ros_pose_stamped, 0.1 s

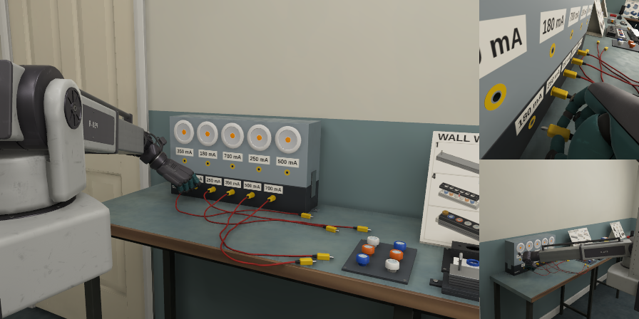R 773 330 852, 49 8 -87, 15 -99 -1, 0, tips 18 36 104, 20 58 104, 7 33 70, -8 28 64, -17 31 56. Base. Camera -220 -567 1205, 81 56 -18, 57 -82 1
pose: {position: {x: 0.7728, y: 0.3300, z: 0.8519}, orientation: {x: -0.965, y: -0.071, z: -0.253, w: 0.022}}
gripper: {position: 0.0000}
thumb: {thumb_x: 0.0175, thumb_y: 0.0361, thumb_z: 0.1040}
index: {index_x: 0.0202, index_y: 0.0582, index_z: 0.1039}
middle: {middle_x: 0.0068, middle_y: 0.0327, middle_z: 0.0699}
ring: {ring_x: -0.0077, ring_y: 0.0283, ring_z: 0.0642}
little: {little_x: -0.0167, little_y: 0.0305, little_z: 0.0559}
base: {forward: 0.0000, left: 0.0000, turn_left: 0.000}

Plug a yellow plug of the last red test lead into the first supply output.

pose: {position: {x: 0.7798, y: 0.3303, z: 0.8503}, orientation: {x: -0.966, y: -0.050, z: -0.254, w: 0.016}}
thumb: {thumb_x: 0.0195, thumb_y: 0.0402, thumb_z: 0.1020}
index: {index_x: 0.0202, index_y: 0.0522, index_z: 0.1009}
middle: {middle_x: 0.0068, middle_y: 0.0324, middle_z: 0.0705}
ring: {ring_x: -0.0079, ring_y: 0.0283, ring_z: 0.0631}
little: {little_x: -0.0159, little_y: 0.0307, little_z: 0.0575}
